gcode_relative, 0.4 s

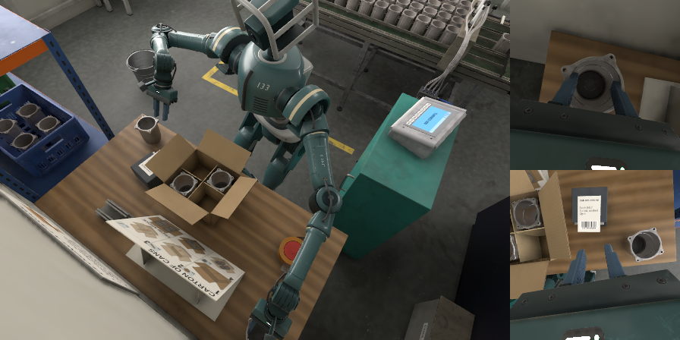R 414 -208 250, 39 15 -91, 35 -94 0, 32. L 599 622 101, 49 13 -86, 26 -97 0, 56. Base. Camera 654 594 1099, -37 -37 -85, -76 65 4

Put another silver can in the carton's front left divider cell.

T2 G91 G1 X-2.7 Y-8.6 Z52.6 A0.0 B0.2 C-0.6 S67.2
